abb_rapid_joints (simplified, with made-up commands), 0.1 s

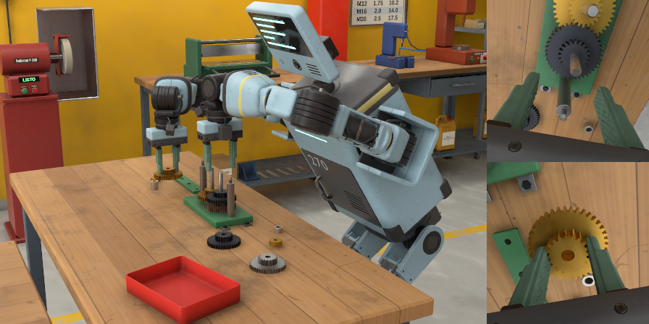R joints 134 37 -91 94 -80 96 -33, 547 -192 90, 1 0 -100, 100 0 1, 38. L joints 146 19 -94 93 -67 93 -16, 484 43 150, 0 1 -100, -100 1 0, 58. Torso joints 329. Base. Camera 1207 1626 643, -43 -86 -27, -89 45 0
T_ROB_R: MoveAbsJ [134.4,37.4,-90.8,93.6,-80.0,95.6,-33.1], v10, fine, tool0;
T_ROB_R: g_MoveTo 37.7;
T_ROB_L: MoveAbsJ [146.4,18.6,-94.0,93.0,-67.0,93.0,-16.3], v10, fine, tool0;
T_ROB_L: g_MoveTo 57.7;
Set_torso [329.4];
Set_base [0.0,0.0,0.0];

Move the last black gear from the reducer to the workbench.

T_ROB_R: MoveAbsJ [131.5,39.2,-91.9,93.9,-82.8,93.1,-34.9], v300, fine, tool0;
T_ROB_R: g_MoveTo 27.8;
T_ROB_L: MoveAbsJ [143.6,17.5,-95.9,95.8,-69.5,89.0,-13.5], v300, fine, tool0;
